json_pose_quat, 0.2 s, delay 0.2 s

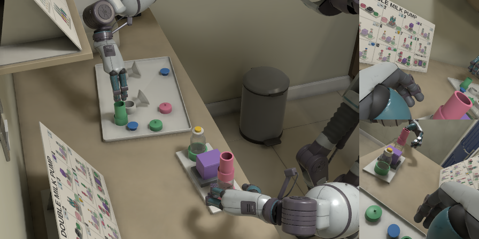R 830 -319 141, 0 2 -100, 26 97 2, 54, tips 21 21 154, 33 95 155, 9 95 155. L 747 226 113, -32 -78 -53, -93 37 0, 63, tips 21 -16 153, 34 -99 155, 9 -100 154. Base. Camera 1371 1058 1213, -38 -67 -64, -87 50 -1
{"right": {"position": [0.830, -0.319, 0.141], "rotation": [0.001, -0.130, -0.991, -0.012], "gripper": 0.054, "thumb": [0.021, 0.021, 0.154], "index": [0.033, 0.095, 0.155], "middle": [0.009, 0.095, 0.155]}, "left": {"position": [0.747, 0.226, 0.113], "rotation": [0.401, 0.492, -0.724, 0.269], "gripper": 0.063, "thumb": [0.021, -0.016, 0.153], "index": [0.034, -0.099, 0.155], "middle": [0.009, -0.100, 0.154]}, "base": [0.000, 0.000, 0.000]}

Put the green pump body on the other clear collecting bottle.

{"right": {"position": [0.831, -0.319, 0.071], "middle": [0.009, 0.096, 0.154]}}
